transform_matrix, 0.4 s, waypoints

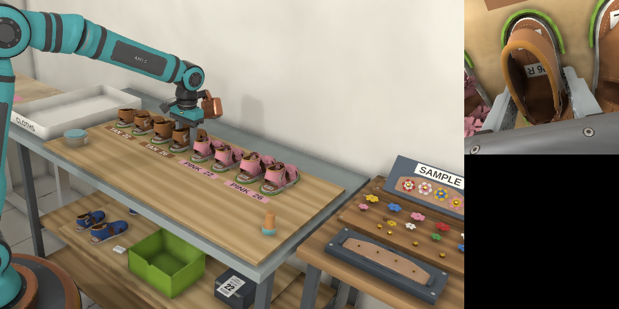R 714 -78 30, 0 0 -100, -11 99 0, 49. Base. Camera -169 -1122 675, 65 61 -45, 71 -71 7
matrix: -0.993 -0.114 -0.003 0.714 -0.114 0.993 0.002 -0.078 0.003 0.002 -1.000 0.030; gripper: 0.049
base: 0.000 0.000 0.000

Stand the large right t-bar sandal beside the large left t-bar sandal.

matrix: -0.993 -0.114 0.004 0.714 -0.114 0.993 0.002 -0.078 -0.005 0.001 -1.000 0.030; gripper: 0.063
